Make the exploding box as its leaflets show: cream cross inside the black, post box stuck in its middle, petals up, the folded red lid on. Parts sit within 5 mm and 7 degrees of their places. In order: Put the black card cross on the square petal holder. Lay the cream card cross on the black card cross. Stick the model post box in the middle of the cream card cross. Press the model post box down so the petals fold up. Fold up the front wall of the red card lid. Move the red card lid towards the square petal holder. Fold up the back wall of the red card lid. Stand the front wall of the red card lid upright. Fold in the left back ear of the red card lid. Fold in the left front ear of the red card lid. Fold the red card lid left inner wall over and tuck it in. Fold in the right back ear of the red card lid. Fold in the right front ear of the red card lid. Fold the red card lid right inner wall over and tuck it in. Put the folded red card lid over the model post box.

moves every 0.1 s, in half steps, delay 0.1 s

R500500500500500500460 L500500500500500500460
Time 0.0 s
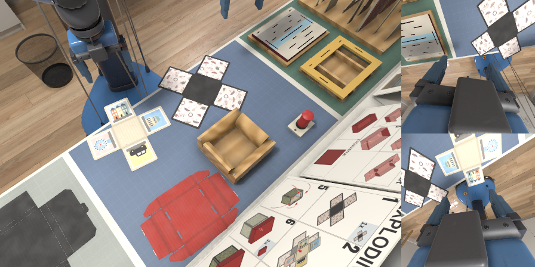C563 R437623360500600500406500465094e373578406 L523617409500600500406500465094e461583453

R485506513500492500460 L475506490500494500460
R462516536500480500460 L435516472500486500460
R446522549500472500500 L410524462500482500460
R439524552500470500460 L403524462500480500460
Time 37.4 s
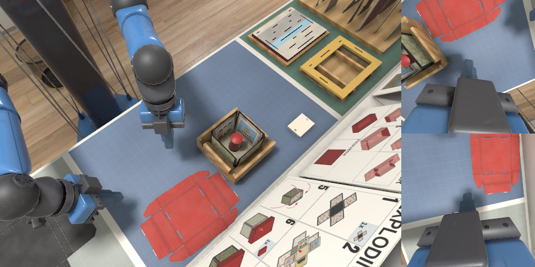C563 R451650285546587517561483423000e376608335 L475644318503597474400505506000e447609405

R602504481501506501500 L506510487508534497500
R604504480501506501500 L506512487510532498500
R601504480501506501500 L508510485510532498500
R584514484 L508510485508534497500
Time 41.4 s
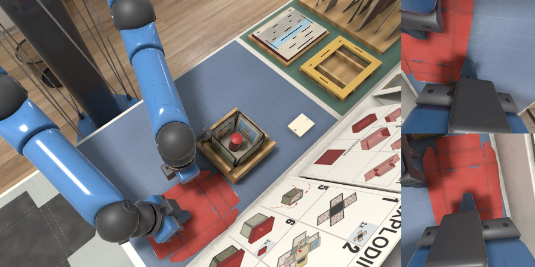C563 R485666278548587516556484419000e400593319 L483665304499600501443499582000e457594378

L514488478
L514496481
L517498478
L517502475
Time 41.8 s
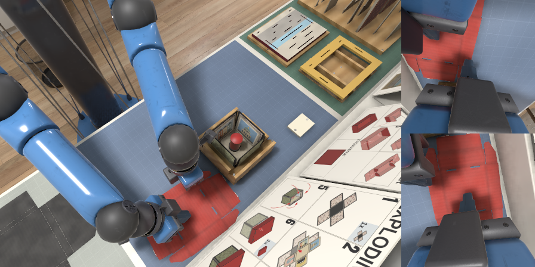C563 R485666278547587516556484419000e400593319 L485662300500600500443500582000e459591373

L517508475
L514508481
R493516507 L504484496
R495506506 L496460510
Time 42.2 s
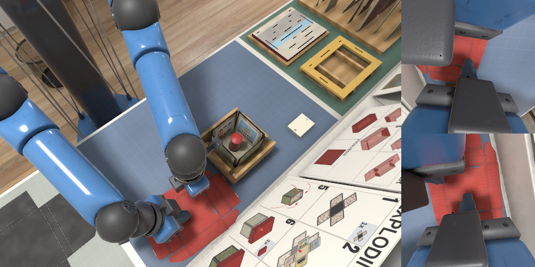C563 R485666278547587516556484419000e400593319 L488663296500600500443500582000e461587369

R496498504 L502456531
R499488501 L510462552
R501480499 L515466561
R503478497 L515468559
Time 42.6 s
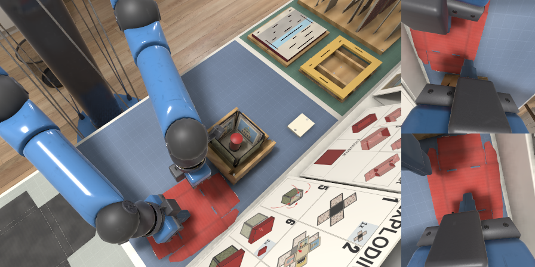C563 R485664278546587517557486419000e400593320 L490654304500600499443501582000e459595379

R501486499 L509480535
L504494514
L500502503
hold
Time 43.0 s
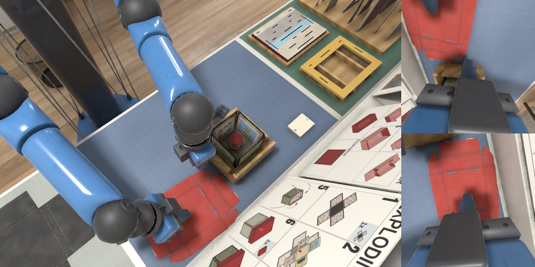C563 R485662278546587517557486419000e400593320 L491650310500600499443501582000e459598383

hold
hold
R499514501 L473518492
R499530501499502501500 L445536483
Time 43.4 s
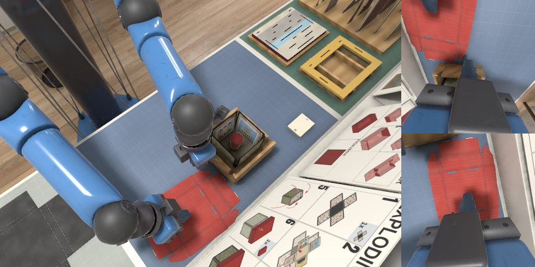C563 R485662277546587517557486419000e400593319 L491651310500600500443500582000e458597383

R500532500 L450546484
R500526500 L467550489
R497524503501500501500 L484556494
L497556497501500501500
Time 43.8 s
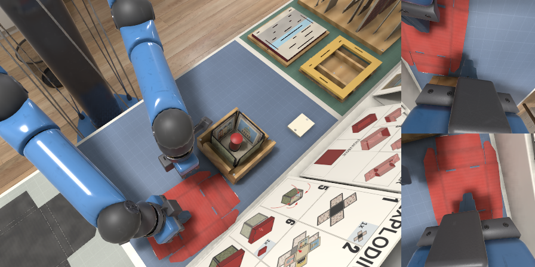C563 R485666277546587516556485419000e401591318 L481661307501600500443500582000e455598382

L504536496
R497524503 L504514496
L506502490
L512500484
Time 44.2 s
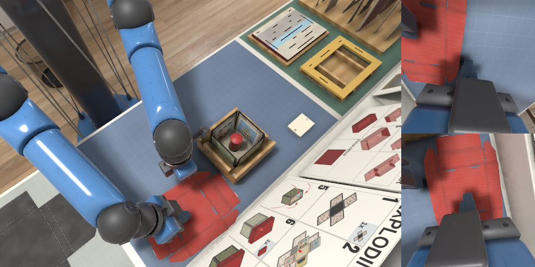C563 R485666277546587516556486418000e401591318 L481667307500600501443500582000e456597380

L513502482
L511502488
L508496491
L506490490
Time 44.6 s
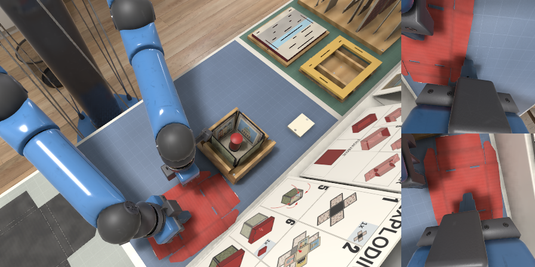C563 R485666277546587516556486418000e401592318 L482667304500600501443499582000e457595378

L508488488
L510486485
L513488482
R497524503 L516490479
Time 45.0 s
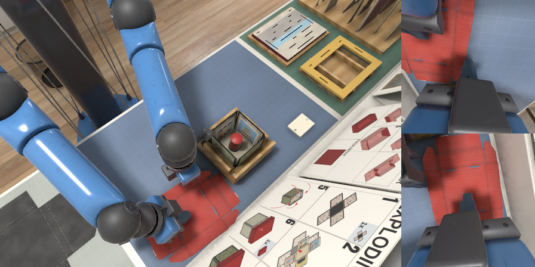C563 R485666277546587516556485418000e401591318 L483664303500600501443499582000e457593376

L516492476
L517494475
L520500472
L521506470
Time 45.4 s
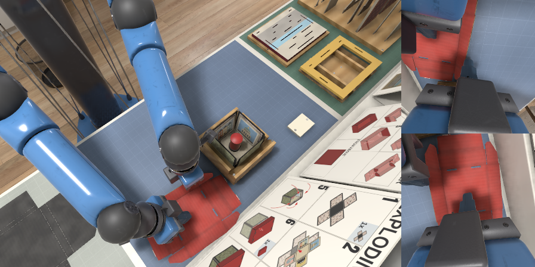C563 R485666277546587515556485418000e402591318 L485662301500600501443499582000e459590372

L518516473
R496522504 L514512478
R496510504 L506490490
R496496504 L500470506
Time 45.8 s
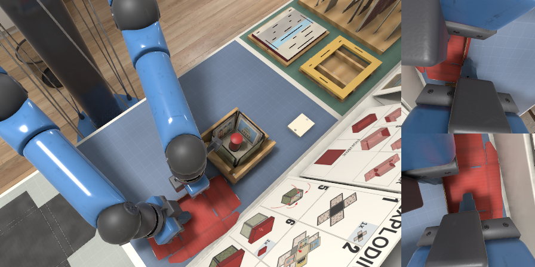C563 R485666277546587516556485418000e401592318 L488663296500600501443499582000e461586368

R496484504 L504458525
R499474504 L508456548
R499480504 L514458563
L515462564
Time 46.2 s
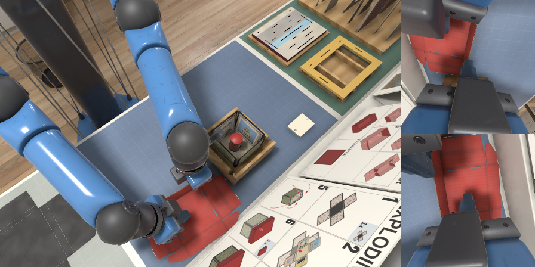C563 R485662277545588517556486418000e400593320 L490655303500600500443500582000e460594378

R500498500 L511478542
hold
hold
L497500500
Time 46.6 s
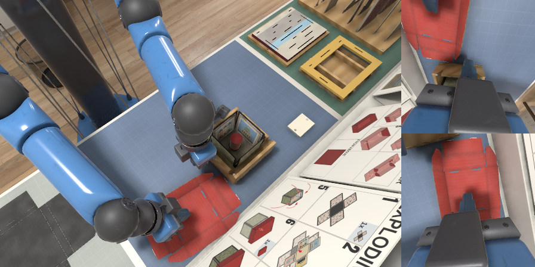C563 R485662278545588517556487418000e400593320 L492651310500600500443500582000e459597383

hold
hold
hold
hold
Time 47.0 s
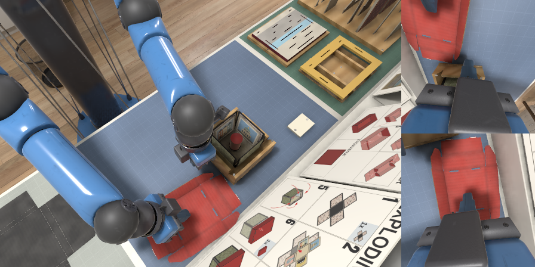C563 R485662278545588517556486418000e400593320 L491650310500600500443500582000e459597383

hold
R499500501
hold
hold
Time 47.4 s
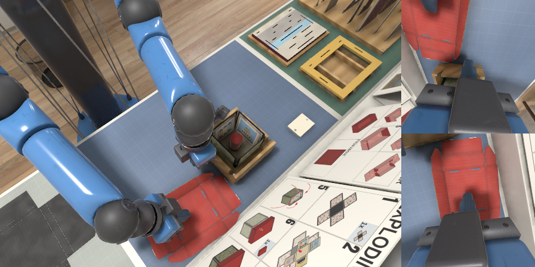C563 R485662278545588517556487418000e400594320 L492651310500600501443499582000e459597383

hold
R488484508510504506536
R476470518519506512500
R472472529515504510500
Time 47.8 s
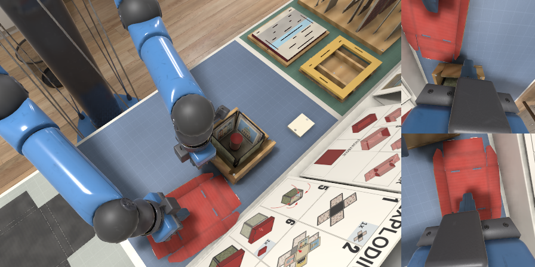C563 R483660279543588520555492417000e399594320 L492651310500600501443499582000e459597383

R471484536510502506500
R471494541
R474504538
R485516526
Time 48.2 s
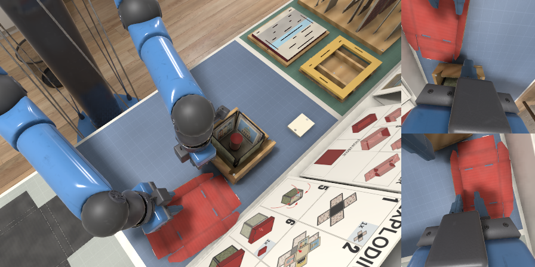C563 R477657287540588525554500416036e393600326 L491651310500600501443499582000e459597383

R495526512
R499530504
R499530501
R500518500
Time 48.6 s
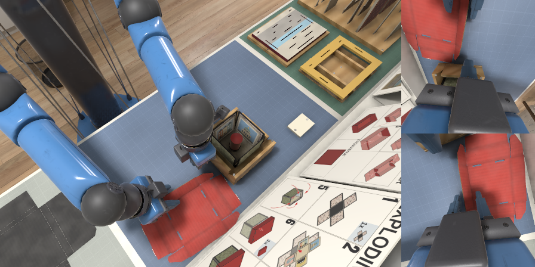C563 R475662289539588525554500416036e392600327 L492651310500600501443499582000e459597383

hold
hold
R500500500500500500464
hold
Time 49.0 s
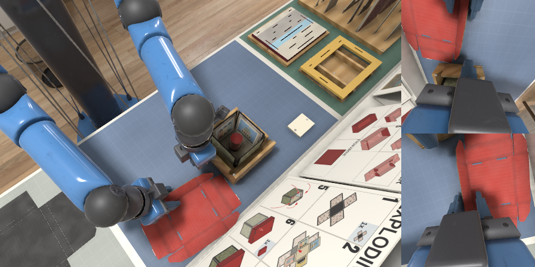C563 R475664289540588525554500416036e393600327 L491651310500600501443500582000e459597383

hold
hold
R499498501
hold
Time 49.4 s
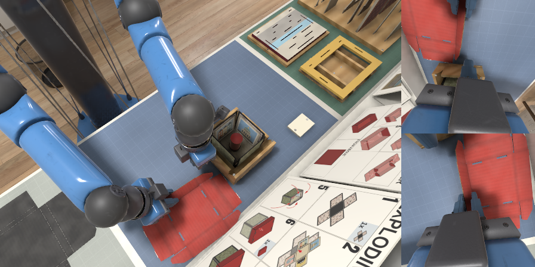C563 R475664289540588525554500416004e393600327 L492651310500600501443499582000e459597383

hold
hold
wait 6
R500500500497500500500
R499490501487500494500 L500500500499504499500
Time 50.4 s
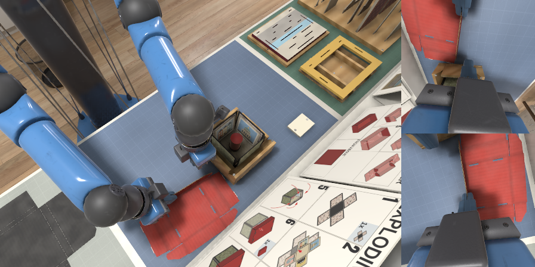C563 R475664289540588525554500416001e392600327 L492651310500600501443500582000e459597383

R493480507478500486500 L497500503499508499500
R469474534473498482500 L479498508500504500500
R444472560471494482500 L462498512500496500500
R430474572471492482500 L454498515500492500500
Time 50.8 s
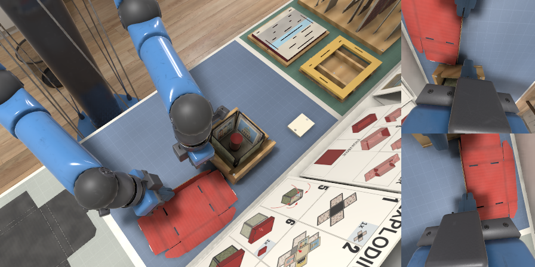C563 R471660294549587511554480418001e377609341 L489651311500600500445500584000e457599385

R432478573472492480500 L456498517500492500500
R433488572473492479500 L460498515500492500500
R433498572472490478500 L461502516500492500500
R435504570472490478500 L464502516500492500500
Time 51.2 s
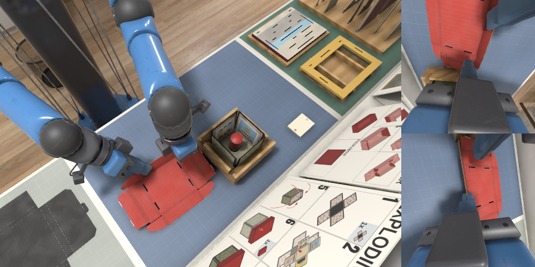C563 R456656310561579496554455429001e352612361 L479650314501600500440500580000e452603390

R435502570475492480500 L467500519500492500500
R436500572485492487500 L469498523499492501500
R440500573495492493500 L473500524499492501500
R448502577 L479502524501496501500
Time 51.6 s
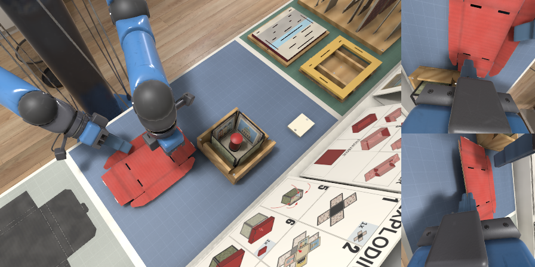C563 R442656326570570489552439440001e330606373 L472650319500600499435501576000e449605395

R455502580 L485500526
R457500582500500500500 L489500528
R461500577 L490500526
R477500549 L494500516
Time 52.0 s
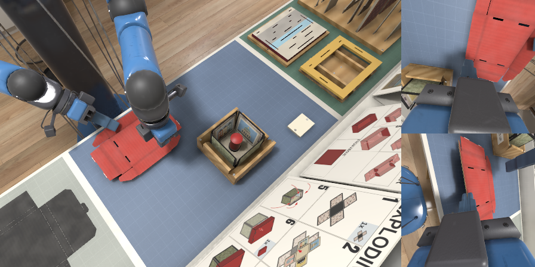C563 R431656343570570490552439441001e312599364 L469651325500600500434500575000e447607401

R493500517 L498500506
R500500503500500500500
hold
hold
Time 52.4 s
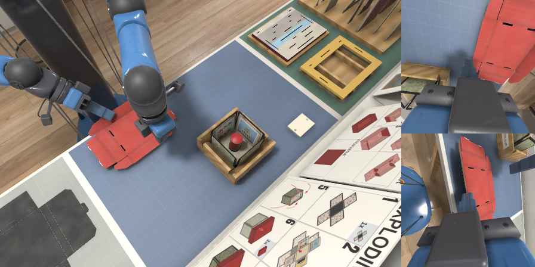C563 R429656347571570489552438441001e310598361 L468651326500600500434500575000e447608401

hold
hold
R499500499
L500500497
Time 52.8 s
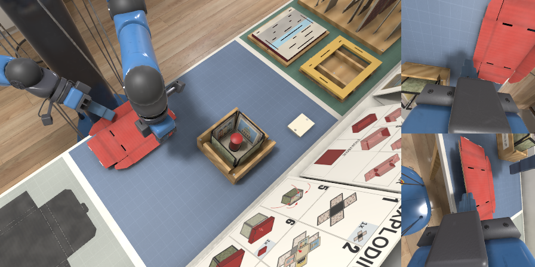C563 R429656347571570490552439441001e310598362 L468651326500600500434500575000e447608401

hold
hold
hold
B500502500
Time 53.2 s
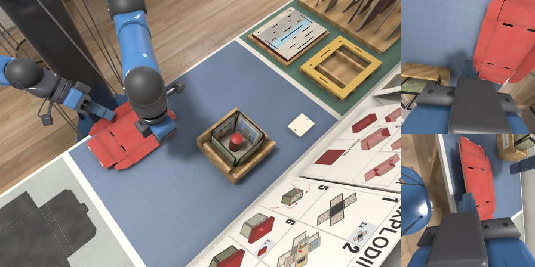C563 R429656347571570490552439441001e310598362 L468651326500600500434500575000e447608401

B500510500
B500522500
B500534500
B500544500
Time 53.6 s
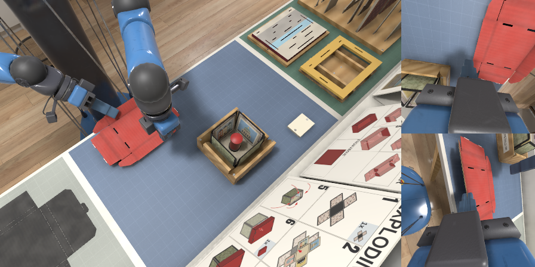C563 R435656352571570490552439441001e316598367 L474651331500600500434500575000e453608407

B500551500
B500553500
R500500500 B499552500
B499549500
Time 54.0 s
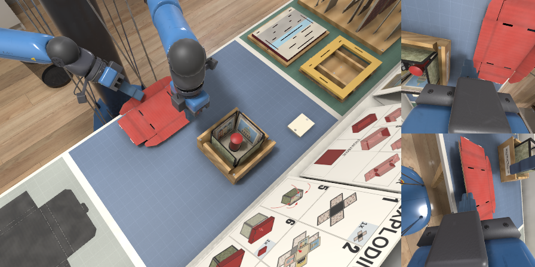C563 R453656369571570490552439441001e334598383 L492651347500600500434500575000e470608422

B500542500
B500533500
B500523500
B500511500
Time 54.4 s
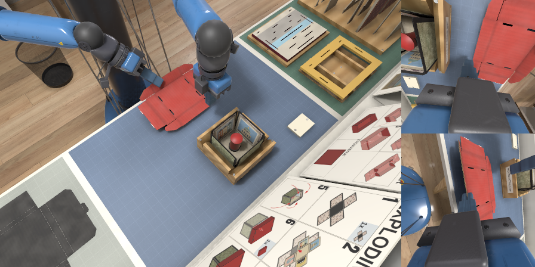C563 R465656379570570489552439441001e345598393 L504651358500600500434500575000e481608433

hold
hold
hold
hold
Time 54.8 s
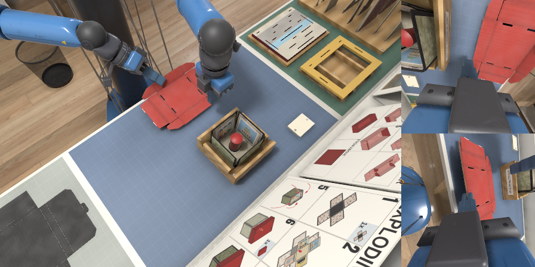C563 R464656378571570490552439441001e345598393 L503651357500600500434500575000e482608433

hold
hold
hold
hold
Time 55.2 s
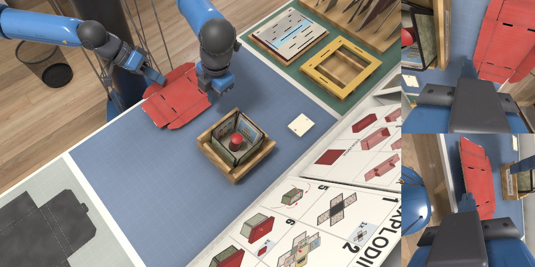C563 R465656379571570490552439441001e345598393 L504651358500600500434500575000e482608433

R501514496506500505500
R507526495513500512500
R508528497521500519500
R507522498527500524500 L501504501
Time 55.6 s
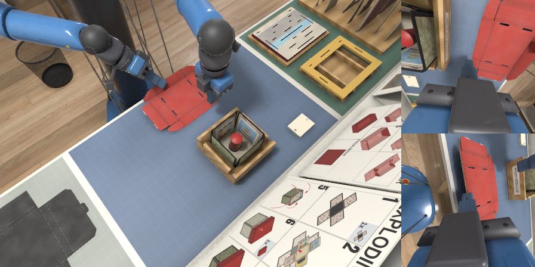C563 R465661378565576496557449435001e351601398 L503651357500600500434500575000e482608433

R504516498530500524500 L504520498
R503510497530500524500 L505536494
R503506494528500525500 L507542493
R504504496530500527500 L505540494
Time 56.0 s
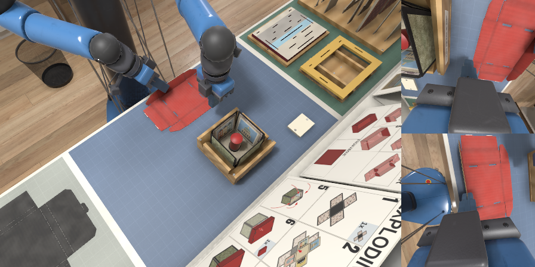C563 R466664377550586514564475427001e364606401 L504657356500600500434500575000e482608433

R504502496530500527500 L504526498
R504502496526500525500
R501502499515500516500
hold
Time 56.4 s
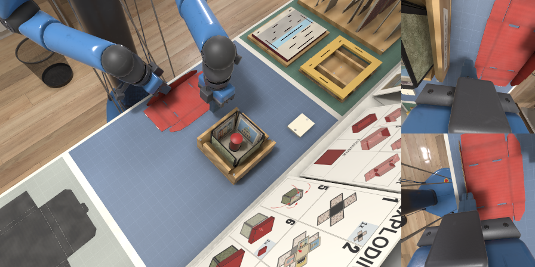C563 R467663377536588531566500425001e376610398 L505661356500600500434500575000e482607433

hold
R497502500499500501540
R499502499499500501540
R500502500499500501540
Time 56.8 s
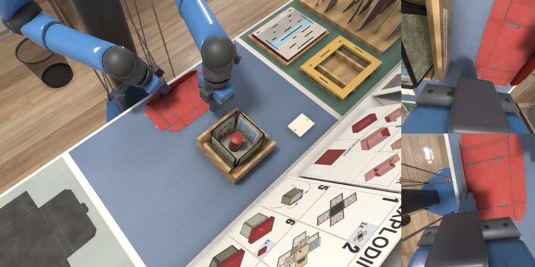C563 R467663377536588531566500425001e377610398 L505661356500600500434500575000e482608433

R500502500499500501540 L501500499
R500502500499500501540
R500500500500500500540
R500498500500500500532
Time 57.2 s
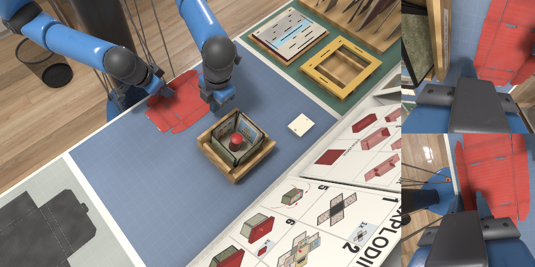C563 R467664377535588531566500425041e377610398 L505661356500600500434500575000e482607432

hold
hold
R500500500
hold
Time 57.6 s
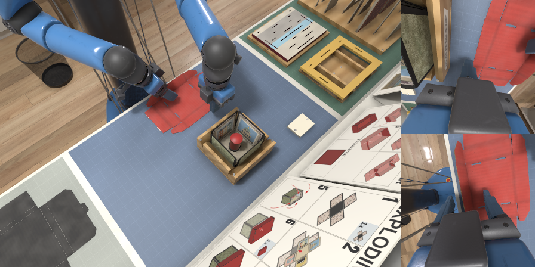C563 R467664377535588531566500425070e377610398 L505661356500600500434500575000e482607432

L500506500
L501514499
L503516497
L503514497
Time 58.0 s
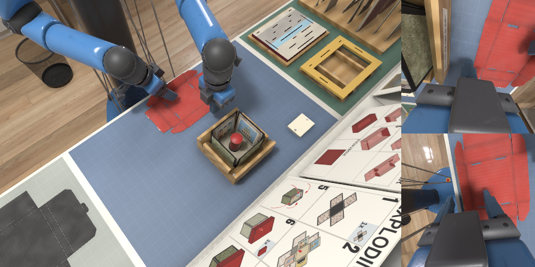C563 R467664377535588531566500425070e377610398 L505663356500600500434500575000e482607432

R507500495504500504500
R511500491507500507500
R515500489507502507500 L500500500
R514500491507502507500
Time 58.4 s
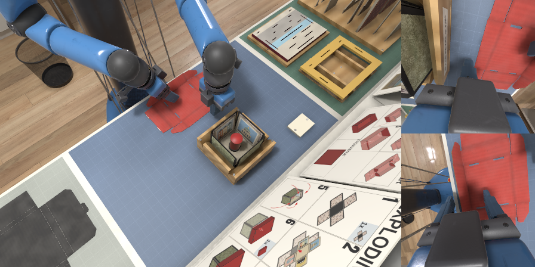C563 R469664375532588534565506424070e381611396 L506664355500600500434500575000e482607432

R508498494506500505500
R501498499
hold
hold
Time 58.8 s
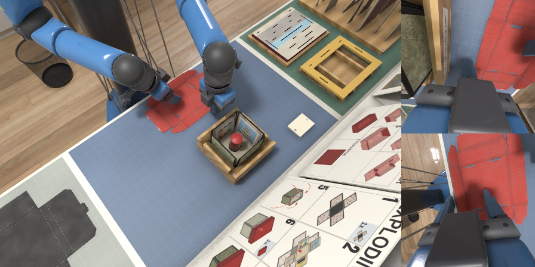C563 R470664374530588537565509425070e384611394 L506664355500600500434500575000e482607432

R500500500
hold
hold
R503500500 L501500501
hold
